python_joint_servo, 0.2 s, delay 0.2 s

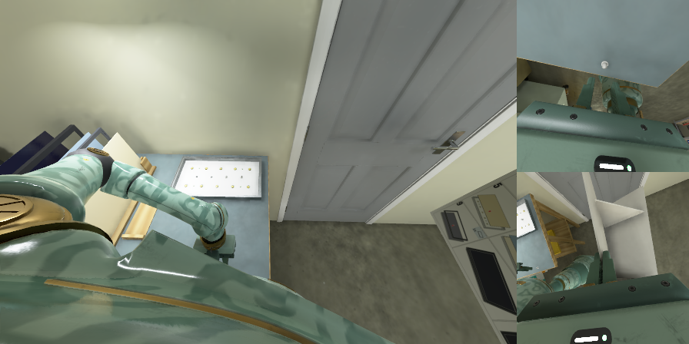R joints 50 114 -39 118 -87 81 -26, 324 -463 457, 39 19 -90, 26 -96 -9, 3. L joints 49 53 -105 125 80 -76 -60, 147 186 63, -31 -13 -94, 36 -93 1, 30. Torso joints 559. Base. Head 22 51. Camera 87 28 679, 58 24 -78, 37 -93 0
right.servo_j([0.875, 1.992, -0.683, 2.065, -1.522, 1.418, -0.455])
right.gripper.move(0.003)
left.servo_j([0.848, 0.922, -1.837, 2.184, 1.398, -1.333, -1.044])
left.gripper.move(0.030)
torso.move(0.559)
base.move(0.000, 0.000, 0.000)
head.move(0.384, 0.892)

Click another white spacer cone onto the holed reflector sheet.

right.servo_j([0.876, 1.994, -0.681, 2.067, -1.522, 1.419, -0.454])
right.gripper.move(0.000)
left.servo_j([0.761, 0.854, -1.841, 2.019, 1.322, -1.231, -1.131])
